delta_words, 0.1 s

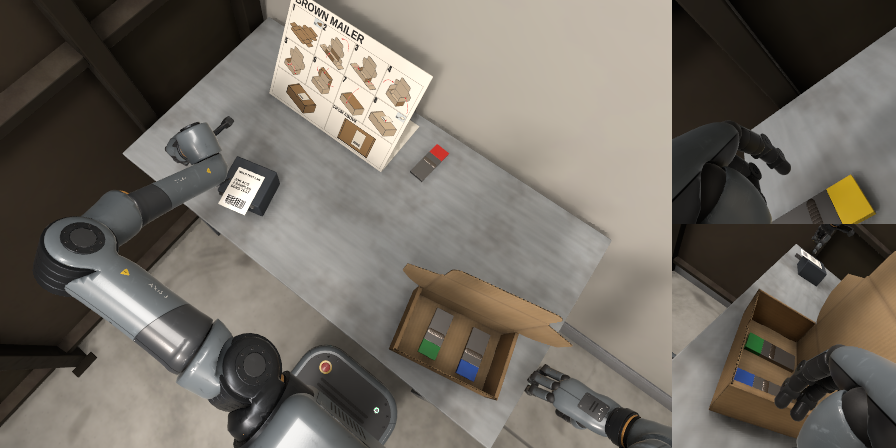R 444 882 -89, 0 100 0, -73 0 69, 52, tips 17 13 123, 27 80 124, 6 81 125, -16 81 121. L -350 938 484, 4 100 -4, 85 -6 -52, 51, tips 16 0 123, 28 -92 125, 6 -44 75, -13 -40 66. Base. Camera 1827, 1 95 31, 100 -1 0

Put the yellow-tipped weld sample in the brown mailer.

R right 0 close 1t500500500i500500500r500500500 L left 13 down 25 ccw 3 close 1t500500500i500500500m500500500r500500500 B500500500
